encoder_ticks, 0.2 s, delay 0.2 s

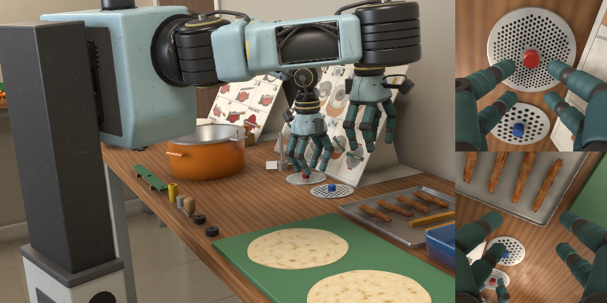R joints 96 59 -98 110 -88 86 41, 455 -239 153, 0 0 -100, -99 -16 0, 53, tips 19 -35 131, 19 35 131, -19 35 131, -19 -36 131. L joints 91 4 -117 63 -75 67 49, 528 12 37, -1 0 -100, 99 -11 -1, 29, tips 19 23 131, 19 -22 131, -19 -22 131, -19 22 131. Torso joints 771. Base. Camera -544 -1079 490, 58 77 -25, 78 -62 -8
3138,2714,939,3294,1045,3031,2518,53,19,-35,131,19,35,131,-19,35,131,-19,-36,131,3087,2094,714,2765,1191,2809,2605,29,19,23,131,19,-22,131,-19,-22,131,-19,22,131,771,0,0,2048

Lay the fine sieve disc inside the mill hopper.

3138,2715,938,3294,1045,3031,2518,53,19,-35,131,19,35,131,-19,35,131,-19,-36,131,3062,2084,706,2744,1182,2792,2599,29,19,23,131,19,-23,131,-19,-23,131,-19,22,131,771,0,0,2048
